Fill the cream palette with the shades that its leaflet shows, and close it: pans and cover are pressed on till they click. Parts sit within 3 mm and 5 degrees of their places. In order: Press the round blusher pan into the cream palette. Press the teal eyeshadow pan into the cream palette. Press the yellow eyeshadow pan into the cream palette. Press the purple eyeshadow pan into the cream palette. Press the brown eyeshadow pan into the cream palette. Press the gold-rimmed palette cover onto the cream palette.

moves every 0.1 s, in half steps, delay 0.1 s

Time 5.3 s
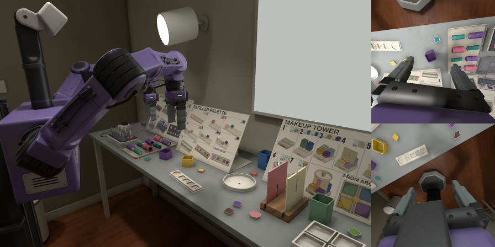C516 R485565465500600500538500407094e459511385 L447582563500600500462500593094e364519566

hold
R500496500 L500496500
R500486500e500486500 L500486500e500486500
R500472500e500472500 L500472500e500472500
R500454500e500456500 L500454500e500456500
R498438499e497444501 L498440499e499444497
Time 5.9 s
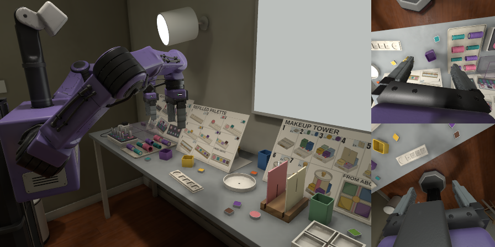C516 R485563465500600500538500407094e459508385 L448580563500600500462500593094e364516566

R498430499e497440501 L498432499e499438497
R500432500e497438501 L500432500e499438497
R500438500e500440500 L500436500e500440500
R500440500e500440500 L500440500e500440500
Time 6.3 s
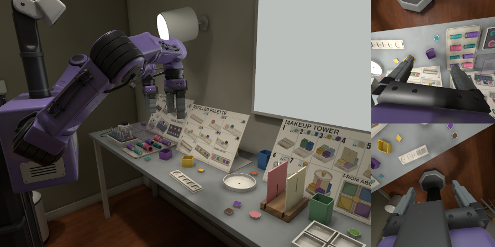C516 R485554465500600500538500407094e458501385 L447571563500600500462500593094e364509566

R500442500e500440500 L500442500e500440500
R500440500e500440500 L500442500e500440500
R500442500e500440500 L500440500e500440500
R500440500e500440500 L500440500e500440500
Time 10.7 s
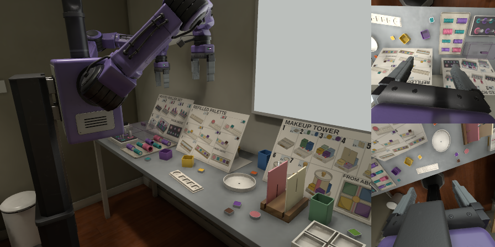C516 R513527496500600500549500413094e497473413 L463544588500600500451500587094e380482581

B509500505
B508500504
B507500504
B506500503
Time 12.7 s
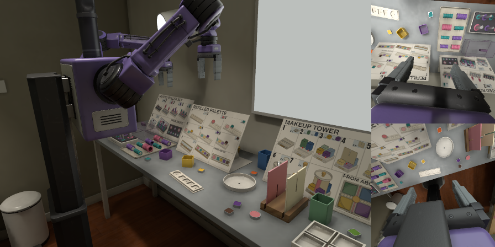C516 R519527504500600500552500415094e506473421 L467544595500600500448500585094e384482585

B503500502
B503500501
hold
hold
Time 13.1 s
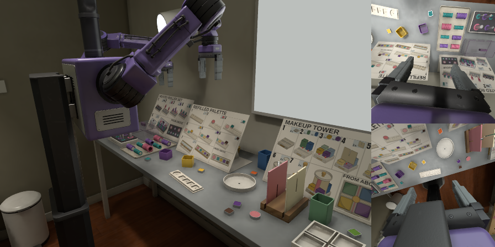C516 R520527506500600500552500415094e508473423 L467544596500600500447500585094e384482585

hold
hold
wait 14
R508528480500504500460 L481522490500512500460
R518558459500506500500 L460546481500526500460
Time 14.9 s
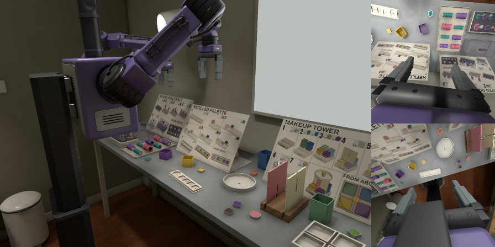C516 R520527506500600500552500415094e508473422 L467544596500600500448500585094e384482585

R526588439500510500500 L440574470500540500460
R530602426500512500500 L434588465500546500486
R529610420500514500500 L437598459500550500500e440578525
R531614419500514500500 L442604456500552500500e448580522
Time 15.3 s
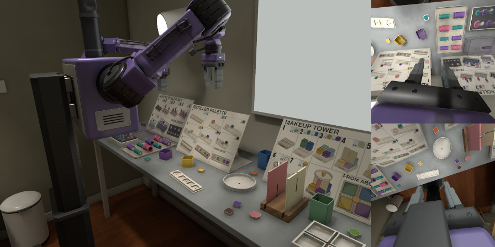C516 R524540497500600500548500412054e512479413 L459555592500600500465500594045e375491589

R531616419500514500500 L450610454500552500500e457580519
R532618417499514501500 L452612454500552500500e464576515
R532616417500514500500 L454612453500552500500e468574511
R531616416500514500500 L454612453500552500500e470570508
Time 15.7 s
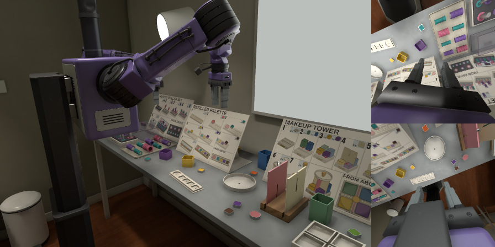C516 R529557485500600500541500409054e515487402 L451572586500600500491500600045e368503592

R529616417500514500500 L454612453500552500500e473566505
R529616417500514500500 L455614454500552500500e480558503
R531618419500514500500 L455614454500552500500e484548502
R532618417500514500500 L455614454500552500500e492542500
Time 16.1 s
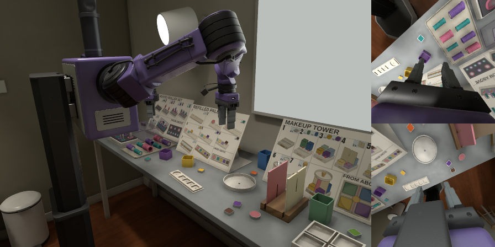C516 R534575472500600500534500406054e516495393 L444589579500600500519500598045e365512592

R532618417499514499500 L455612454500552500500e499534501
R532616417499514499500 L457610453500552500500
R532614417499514499500 L459602456500548500500
R532616417500514500500 L462592461500542500500
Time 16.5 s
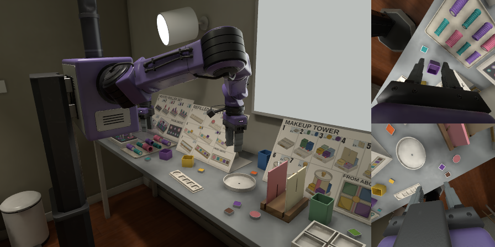C516 R539593460500600500527500404054e516504386 L438606572500600500545500589045e366515593

R532616417500514500500 L471570469500534500500
R535614417500516500500 L480550478499524499500
R535608420499514499500 L487528488
R535600426499512499500
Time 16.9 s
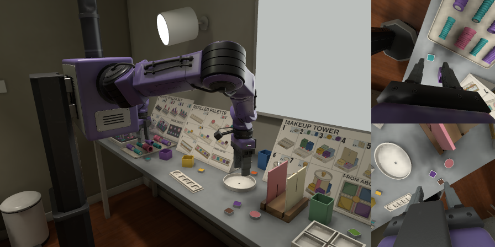C516 R543608449499600500521500402054e515510383 L434616567500600500559500581045e369515594

R535590434499510499500 L499506499500502500500
R534580444500508500500
R533572454500506500500
R530564465501506499500 L500500500
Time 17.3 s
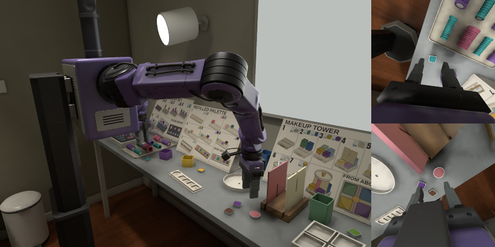C516 R549623439500600500515500401054e516515383 L433618567500600500561500579045e369516594

R524554478
R514542488
R506528494
hold
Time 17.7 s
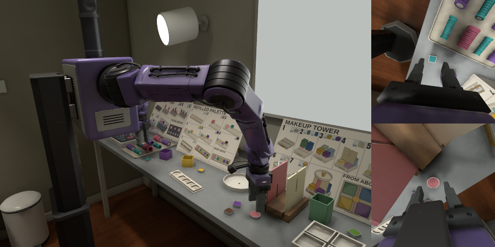C516 R553632434500600500513500401054e517519385 L433618567500600500561500579045e370516594

hold
hold
hold
hold
hold
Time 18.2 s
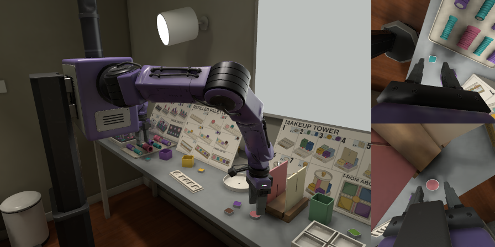C516 R553634434500600500512500401054e518520386 L433618567500600500561500579045e370516594

R497516503
R494532503
R493540504
R494536503
R497524503
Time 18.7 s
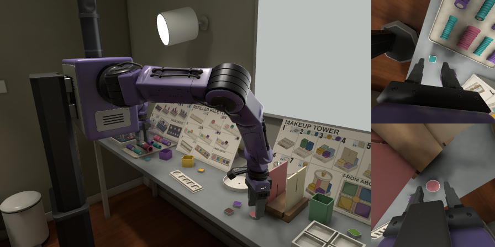C516 R552638434500600500512500401054e519522388 L433618567500600500561500579045e370516594

R499512501500500500500
hold
hold
hold
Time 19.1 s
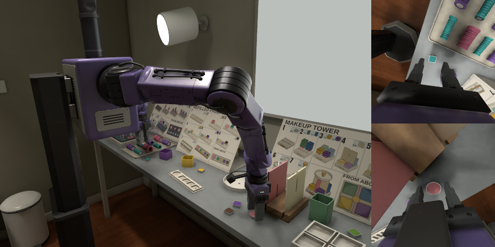C516 R552641435500600500512500401054e519523389 L433618567500600500561500579045e370516594

R500500500500500500460
R500500500500500500460
R500500500500500500460
R500500500500500500490
R500500500500500500490
R500500500500500500490
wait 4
R496480504
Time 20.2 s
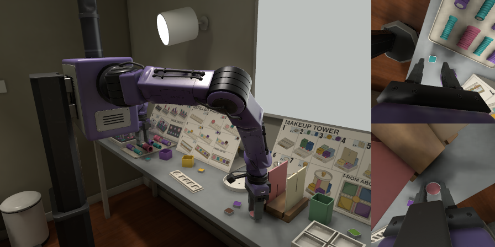C516 R552641435500600500512500401036e519523389 L433618567500600500561500579045e370516594

R489460509500504500500
R479450516500506500500
R471452522500510500500
R460466531500514500500
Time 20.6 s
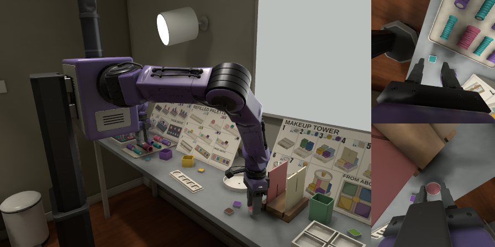C516 R550635436500600500510500400036e518520387 L433618567500600500561500579045e370516594

R448478539500518500500
R436488549499524501500
R425492561500528500500
R411496570500534500500
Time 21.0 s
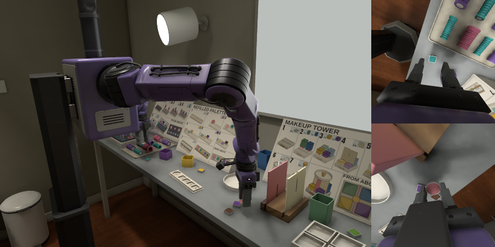C516 R541632443500600500499500400036e518518388 L433618567500600500561500579045e370516594

R397498579500536500500
R390498583501540501500
R387498589501540501500e522516558
R387498591501542501500e523522566
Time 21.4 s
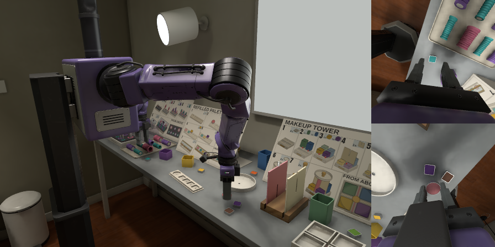C516 R526631455500600500479500402036e522518395 L433618567500600500561500579045e370516594

R387498591501542501500e523524574
R390498594501544501500e519528584
R395496598500544500500e517532592 Le494504500
R399496603500544500500
